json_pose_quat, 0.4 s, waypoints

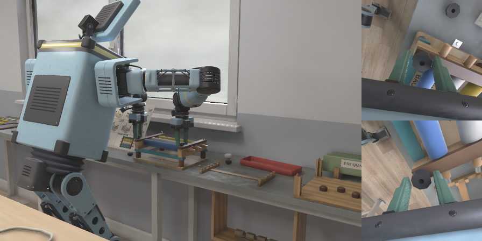R 385 -292 893, 0 0 -100, 98 -22 0, 39. L 384 -8 892, -1 3 -100, 98 20 0, 39. Base. Camera -990 -1291 1274, 80 58 -16, 59 -81 1
{"right": {"position": [0.385, -0.292, 0.893], "rotation": [0.000, 0.779, 0.626, -0.003], "gripper": 0.039}, "left": {"position": [0.384, -0.008, 0.892], "rotation": [0.012, -0.632, -0.775, -0.008], "gripper": 0.039}, "base": [0.000, 0.000, 0.000]}

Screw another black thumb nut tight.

{"right": {"position": [0.387, -0.288, 0.893], "rotation": [0.001, 0.672, 0.741, -0.003]}, "left": {"position": [0.385, -0.009, 0.892], "rotation": [0.013, -0.507, -0.862, -0.008]}}
